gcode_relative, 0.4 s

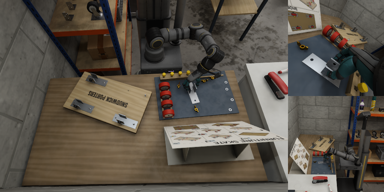R 385 198 49, 24 5 -97, 20 -98 0, 40, tips 12 13 104, 18 65 105, 3 65 105. Base. Camera 842 -33 890, -44 -4 -90, 1 100 -5

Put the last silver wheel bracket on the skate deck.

G91 G1 X11.8 Y-9.8 Z38.6 A-0.2 B0.0 C2.6 S24.6
